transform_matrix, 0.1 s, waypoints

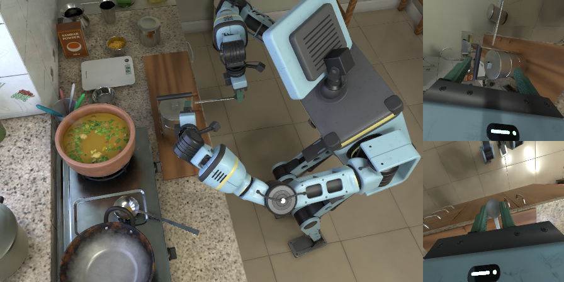R 356 -200 993, -13 11 -99, 16 98 9, 27. L 570 -123 1045, -27 -82 -50, 7 50 -86, 94. Base. Camera 820 701 2157, -21 -53 -82, -94 34 3
right matrix: -0.979 0.160 -0.128 0.356 0.146 0.983 0.109 -0.200 0.144 0.088 -0.986 0.993; gripper: 0.027
left matrix: -0.960 0.072 -0.272 0.570 0.271 0.503 -0.821 -0.123 0.078 -0.861 -0.502 1.045; gripper: 0.094
base: 0.000 0.000 0.000

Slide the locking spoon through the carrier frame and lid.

right matrix: -0.979 0.162 -0.125 0.359 0.148 0.983 0.111 -0.199 0.141 0.090 -0.986 0.993; gripper: 0.000
left matrix: -0.960 0.071 -0.270 0.569 0.268 0.504 -0.821 -0.122 0.078 -0.861 -0.503 1.045
